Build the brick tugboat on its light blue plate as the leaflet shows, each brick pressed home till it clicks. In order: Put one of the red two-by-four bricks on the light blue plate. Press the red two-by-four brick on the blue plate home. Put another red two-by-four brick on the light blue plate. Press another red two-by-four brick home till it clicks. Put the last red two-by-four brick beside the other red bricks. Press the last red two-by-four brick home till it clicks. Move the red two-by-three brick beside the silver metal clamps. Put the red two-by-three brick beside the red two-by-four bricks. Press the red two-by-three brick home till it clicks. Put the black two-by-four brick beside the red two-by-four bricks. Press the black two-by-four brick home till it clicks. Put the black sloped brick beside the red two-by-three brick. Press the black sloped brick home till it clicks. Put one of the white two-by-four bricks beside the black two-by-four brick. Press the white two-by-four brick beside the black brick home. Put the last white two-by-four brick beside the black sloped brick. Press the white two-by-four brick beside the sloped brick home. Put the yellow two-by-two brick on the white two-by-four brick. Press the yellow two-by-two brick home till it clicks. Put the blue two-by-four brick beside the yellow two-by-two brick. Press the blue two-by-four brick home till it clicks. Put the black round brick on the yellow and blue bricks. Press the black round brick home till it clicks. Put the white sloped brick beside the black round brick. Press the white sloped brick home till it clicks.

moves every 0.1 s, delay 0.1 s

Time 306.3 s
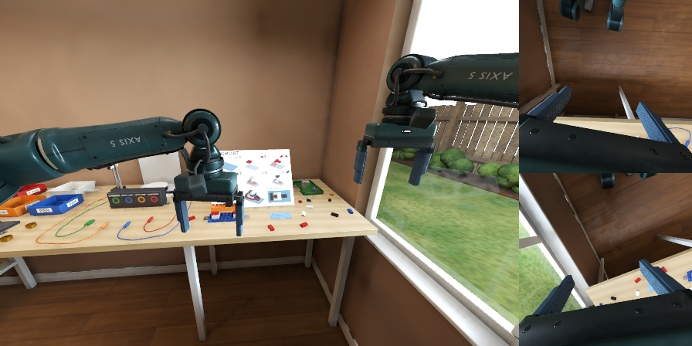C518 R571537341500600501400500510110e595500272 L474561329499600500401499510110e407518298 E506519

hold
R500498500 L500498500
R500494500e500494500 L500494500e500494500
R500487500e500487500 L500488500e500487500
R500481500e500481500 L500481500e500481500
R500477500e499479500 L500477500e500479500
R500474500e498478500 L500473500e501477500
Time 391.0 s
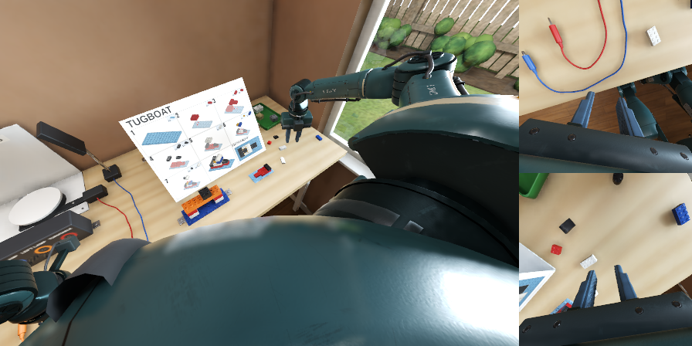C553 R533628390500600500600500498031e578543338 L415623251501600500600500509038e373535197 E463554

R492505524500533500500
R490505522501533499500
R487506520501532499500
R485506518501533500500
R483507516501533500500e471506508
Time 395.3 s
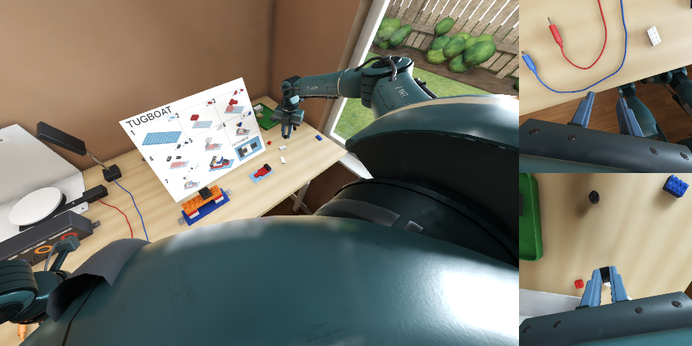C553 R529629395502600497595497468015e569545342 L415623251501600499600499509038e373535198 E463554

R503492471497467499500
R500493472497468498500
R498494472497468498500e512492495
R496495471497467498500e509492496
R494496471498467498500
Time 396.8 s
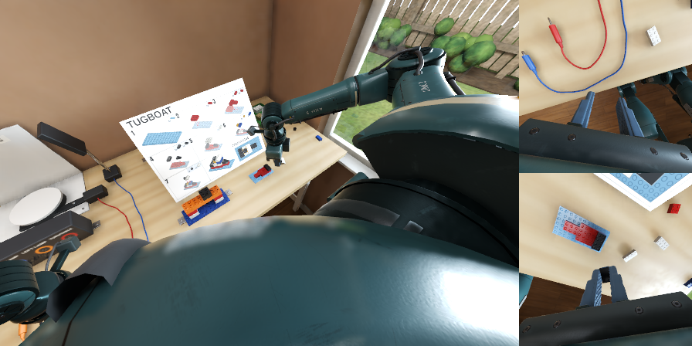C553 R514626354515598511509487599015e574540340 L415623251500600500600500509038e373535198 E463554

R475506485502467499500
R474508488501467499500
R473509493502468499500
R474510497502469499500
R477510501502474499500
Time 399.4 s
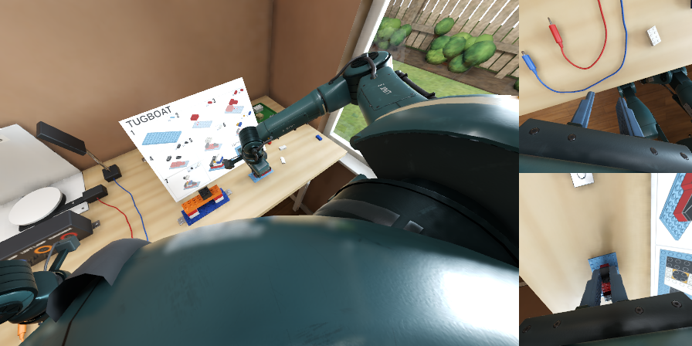C553 R496636351504598519440487579015e559545345 L415623251501600499600500509038e373535197 E463554

R501500501499500502500
R500500501499500501500
R500501500
R500503500499500500500
R500505500494500500500
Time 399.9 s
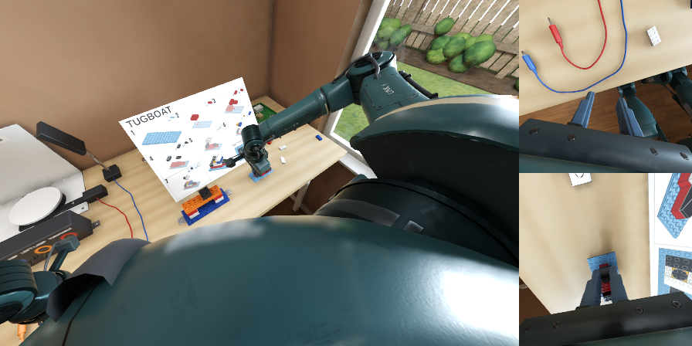C553 R496636351502598518440487579015e560545345 L415623252501600500600500509038e373535198 E463554

R500507501489500501500
R500507501487500502500
R501507501489500502500
R501507501
R501507501498500500500
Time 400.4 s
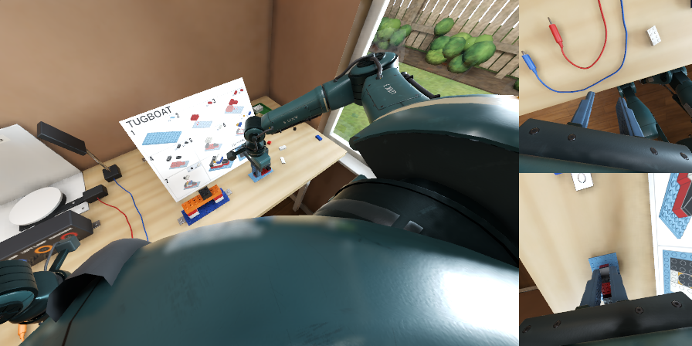C553 R496637351500600500440500580015e561545345 L415623252500600500600500509038e373535198 E463554

hold
hold
R500504500500500500510
R500501500
R500500500
hold
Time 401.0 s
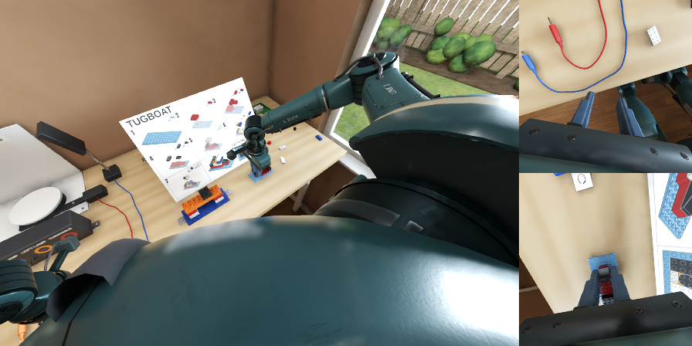C553 R496637351500600500440500580025e561545344 L415623251501600499600500509038e373535197 E463554

hold
R500499500
R500494500
R499488499
R497490498
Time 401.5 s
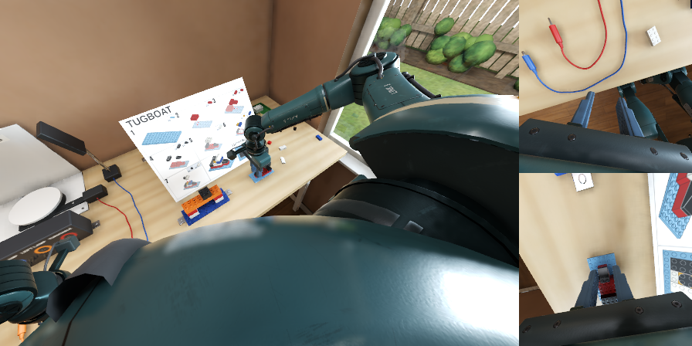C553 R496635351500600500440500580025e562544344 L415623251501600499600500509038e373535197 E463554

R495496496
R495500497
hold
R500501500
R501501499499500500475
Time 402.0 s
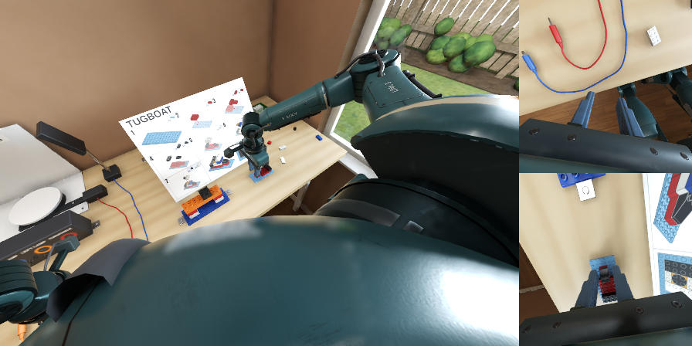C553 R494633350500600500440500580025e561544345 L415623251501600499600500509038e373535197 E463554

Re497496501
R500500500500500500500
hold
hold
hold
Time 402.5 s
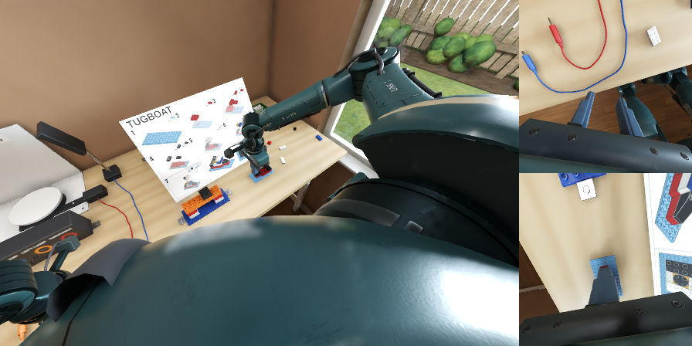C553 R494634350500600500440500580000e560543345 L415623251501600499600500509038e373535198 E463554

R500501500
R500507500
R500514500
R500516500498500501500
R501517501
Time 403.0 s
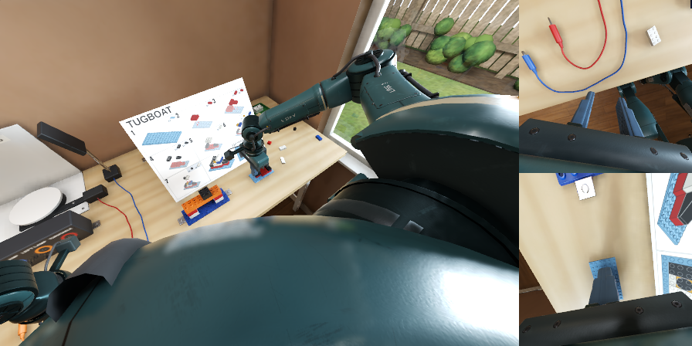C553 R494636350500600499440500580000e559544345 L415623252500600500600500509038e373535198 E463554

R501518500500500499500
R501518500503500498500
hold
R501519500498500501500
R501519501497500502500
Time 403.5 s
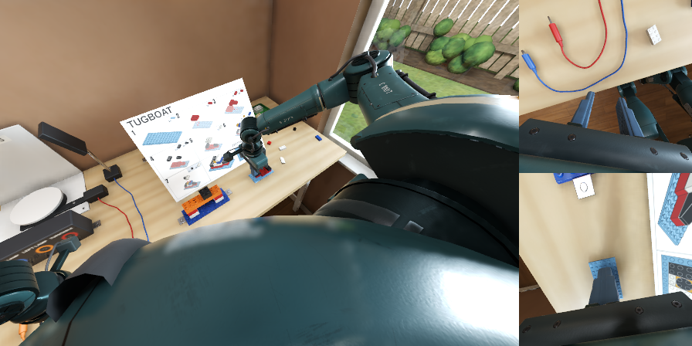C553 R494636351502600502440500580000e558544346 L415624252500600500600500509038e373535199 E463554

hold
hold
R501509500
R501499501
R502490502499502501500
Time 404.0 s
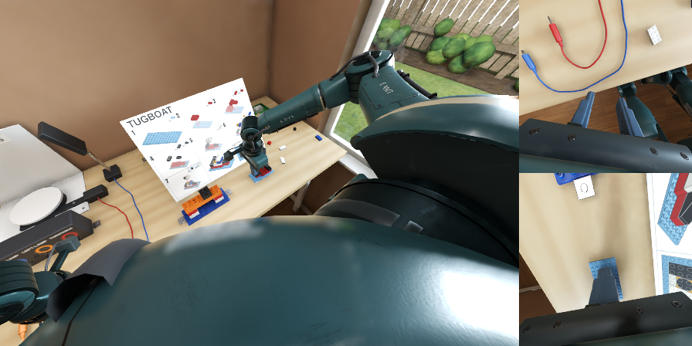C553 R494635350501600500440501580000e559544345 L415623251501600499600500509038e373535197 E463554

R503482504500506501500
R507481510500514501500
R512485517500522501540
R517491523500528500540
R519494525500530500540
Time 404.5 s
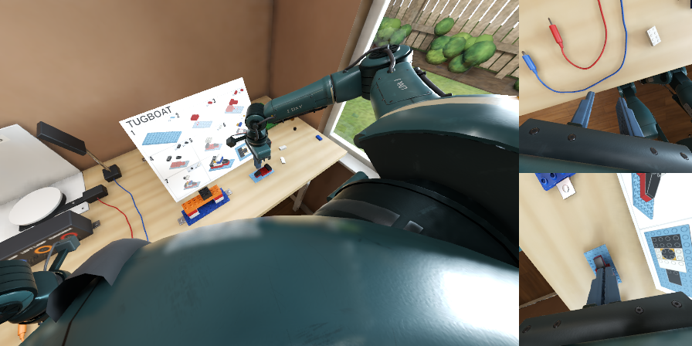C553 R499628356500600500466500594011e566541343 L415623251501600500600500509038e373535197 E463554

R519497526500531500536
R519499525500531500500
R519501526500531500500e506497498
R519501526500531500500
R519502526501531499500
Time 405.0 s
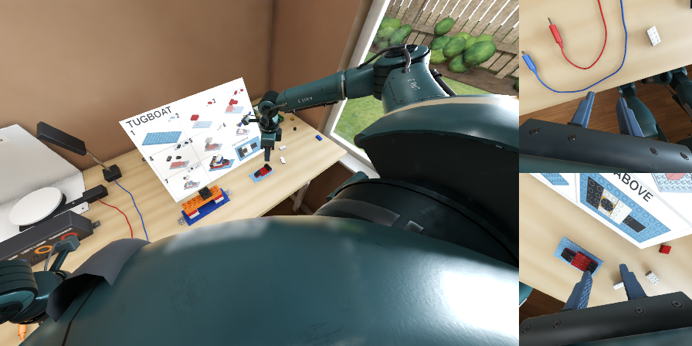C553 R509627370499600499522501598047e571540342 L415623251501600500600500509038e373535198 E463554

R520503525501531499500
R520505526501531500500
R519506526500531500500
R519507525500530500500
R517508524501530500500
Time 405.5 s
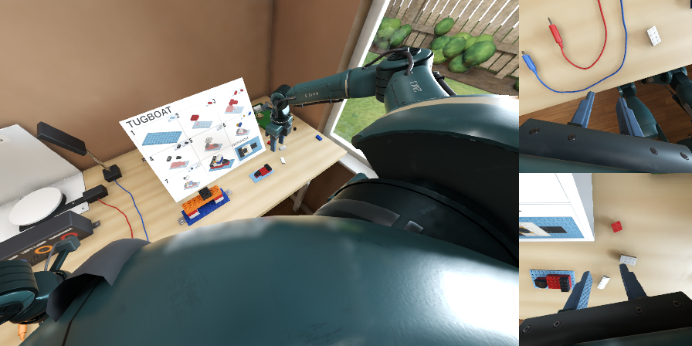C553 R519630383500600499571501571047e572542341 L415623251501600499600500509038e373535197 E463554

R516511521501527500500
R512511516500523500500
R507508509500514499500
hold
hold
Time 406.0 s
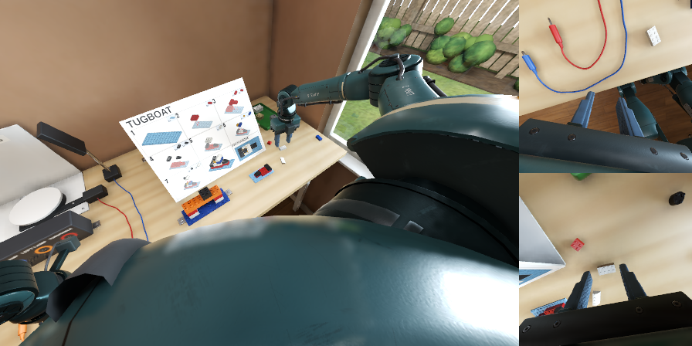C553 R524634390500600500590500544047e570545341 L415623251501600499600500509038e373535198 E463554

hold
R501507500
R501515499500499500500
R501519499
R500518500
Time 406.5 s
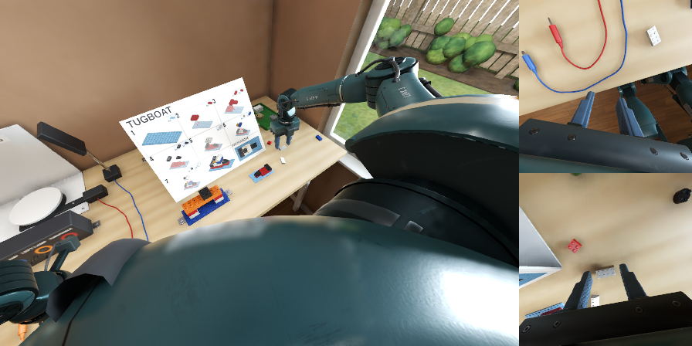C553 R524639390500600500589500545047e569547342 L415623251501600499600500509038e373535198 E463554

R500511500
hold
hold
R500500500
R500496500
hold
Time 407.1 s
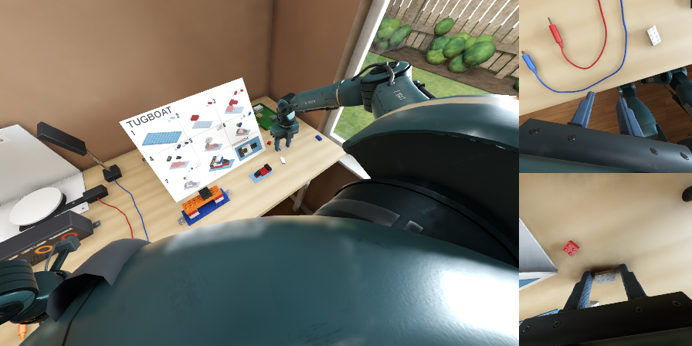C553 R525641390500600500589500545047e568548342 L415623251501600499600500509038e373535198 E463554

R500497500
hold
R500499500500500500460
R500500500500500500460
R500500500500500500460
